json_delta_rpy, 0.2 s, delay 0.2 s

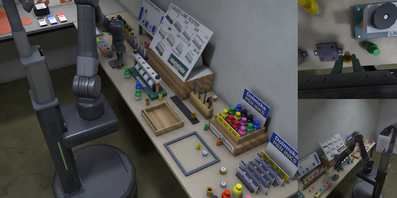R 353 294 82, 0 0 -100, 1 -100 0, 24. Base. Camera -170 -1174 1088, 33 68 -65, 89 -45 -1

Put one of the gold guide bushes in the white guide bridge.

{"arm": {"position": {"x": 16.9, "y": -20.9, "z": 41.2}, "grip": 0.17}}
